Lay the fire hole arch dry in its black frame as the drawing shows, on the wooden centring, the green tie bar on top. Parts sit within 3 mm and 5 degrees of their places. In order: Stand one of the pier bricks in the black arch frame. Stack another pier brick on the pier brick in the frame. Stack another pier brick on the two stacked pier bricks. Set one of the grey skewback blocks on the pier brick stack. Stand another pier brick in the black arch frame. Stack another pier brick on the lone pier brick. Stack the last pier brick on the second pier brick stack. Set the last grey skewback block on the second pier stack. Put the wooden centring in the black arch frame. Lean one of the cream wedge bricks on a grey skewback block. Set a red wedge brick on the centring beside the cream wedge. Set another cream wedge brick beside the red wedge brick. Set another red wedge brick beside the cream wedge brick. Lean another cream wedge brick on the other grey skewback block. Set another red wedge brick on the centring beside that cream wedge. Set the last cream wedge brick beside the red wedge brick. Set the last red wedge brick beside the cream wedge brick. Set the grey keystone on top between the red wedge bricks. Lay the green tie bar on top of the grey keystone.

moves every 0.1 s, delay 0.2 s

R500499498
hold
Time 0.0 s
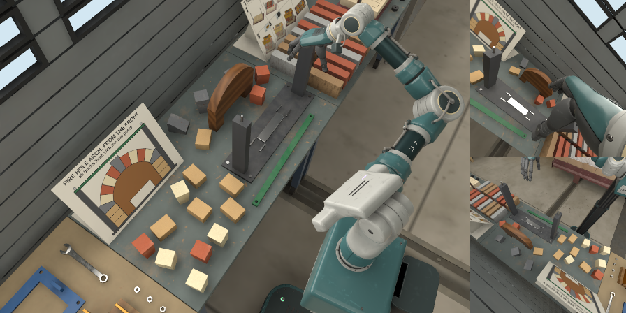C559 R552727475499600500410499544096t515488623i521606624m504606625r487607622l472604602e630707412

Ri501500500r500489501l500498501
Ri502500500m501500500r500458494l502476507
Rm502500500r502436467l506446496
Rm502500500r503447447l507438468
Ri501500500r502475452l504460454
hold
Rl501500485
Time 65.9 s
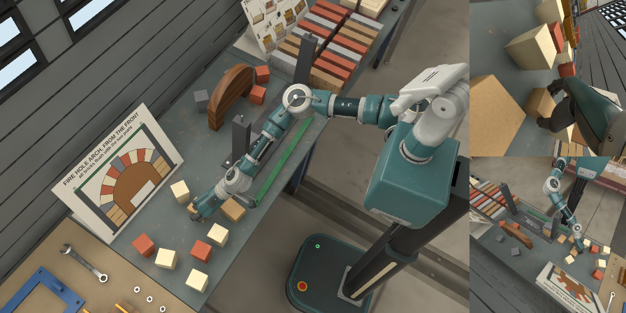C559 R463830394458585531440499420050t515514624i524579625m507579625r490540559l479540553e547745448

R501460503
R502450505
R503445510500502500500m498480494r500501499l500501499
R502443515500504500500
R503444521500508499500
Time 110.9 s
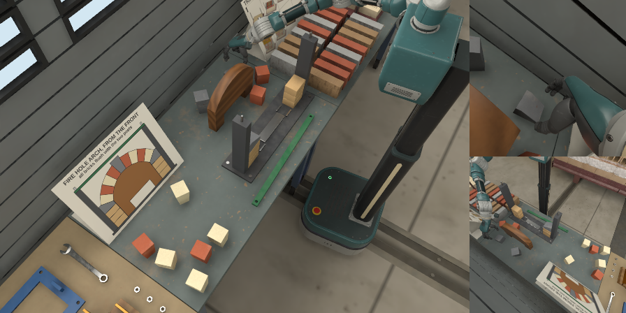C559 R497815563493599488412500547071t515504625i524589626m506590626r490540566l479539560e603737577

R502524501
R503530500499500500500
R503526499e476514470
R503521499
R503516499
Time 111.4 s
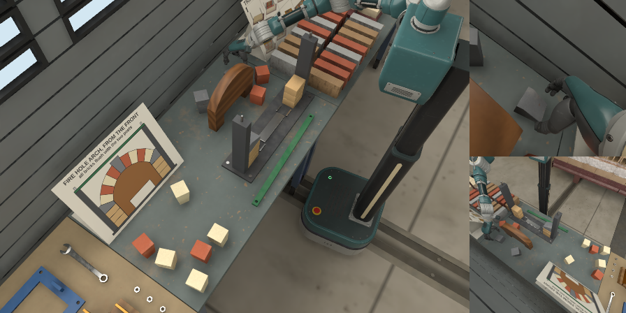C559 R496823563493599487412501547071t515504625i524589626m506590626r490540566l479539560e601742573

R504510499
hold
hold
hold
Rt500504500i500495500m500495500
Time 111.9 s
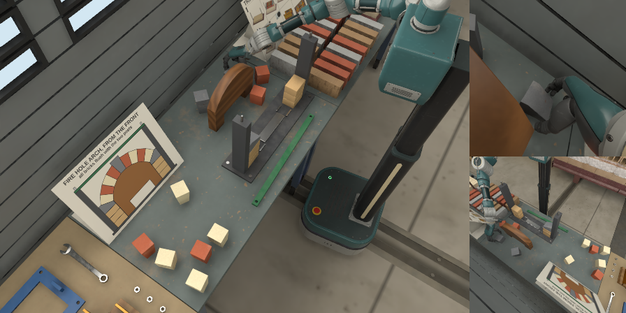C559 R496829563493599487412500547071t515504625i524589626m506590626r490540566l479539560e600744571

Rt500510500i500490500m500489500
Rt500511500i500489500m500488500
Rt500510500i500489500m501488500
Rt500505500i500502500m501502499
Rt500512499i499495499m500494498r500500499l500500499
Rt501527495i498488498m499487496r500500497l500500497
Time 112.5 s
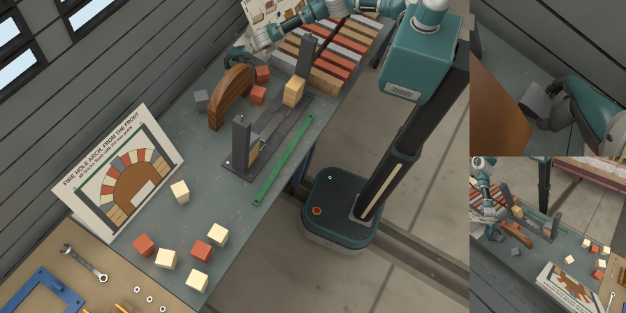C559 R496829563493599487412500548052t515512625i524579626m506579626r490540566l479539560e600744571

Rt503537490i498479496m499479494l501500497
Rr500500497
Rt504538489i498478496m500478494r500500497l501501498
Rl500500498
Rr500500497l500500498
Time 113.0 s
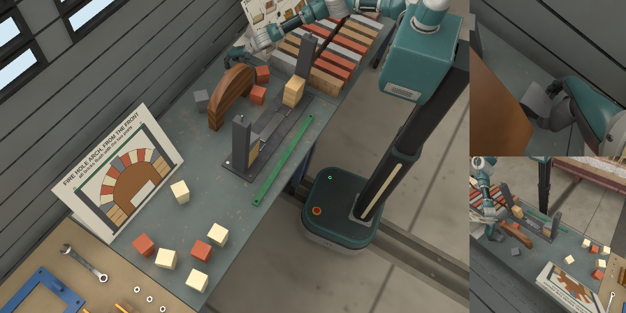C559 R496829563493599487412500547050t515514625i524579625m506579625r491540562l479539557e600744571

R504500500t503539488m499479494r500500497l500500498
hold
Rr499501498l500501498
R505501501
R506501501
R506502502r500501499l500501498
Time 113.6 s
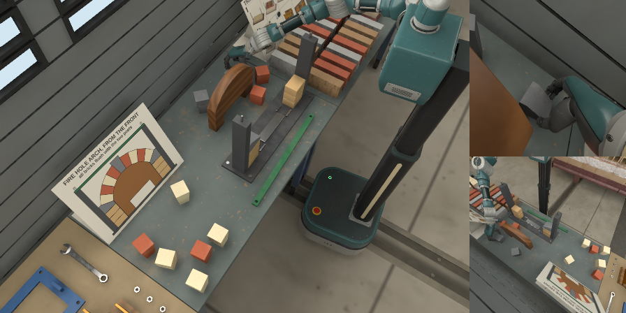C559 R496829563493599487412500547049t515514625i523579626m506578625r490541558l479541553e600744571

hold
hold
R504490500i499479496m500480494r500501499
R504477501
R501461500
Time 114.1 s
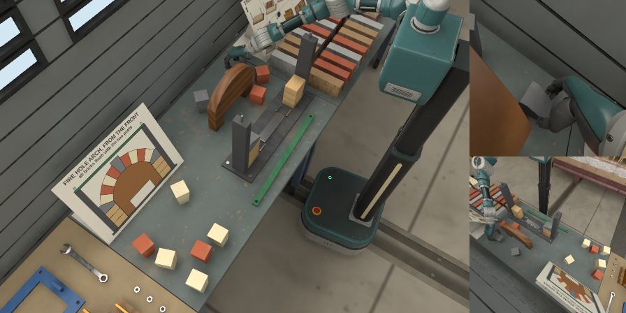C559 R497829564493599487412500547049t515514625i524579626m506578625r490542557l478542551e601744572

R500451500e484477499
R498444499500498500500e483473499
R497441500500495500500e482472498
R497441499500490500500e482472497
R497442499500485500500
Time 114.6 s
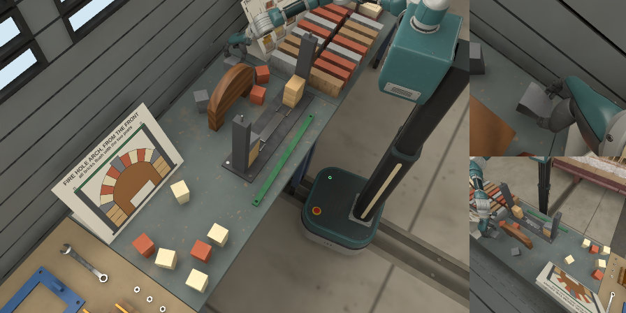C559 R495805563494599487411500545049t515514625i525579626m506578625r490542556l478542551e604732580

R497446498501482500500
R497450497500480500500
R499457496500480500500
R500463496500480500500
R502470495500480500500
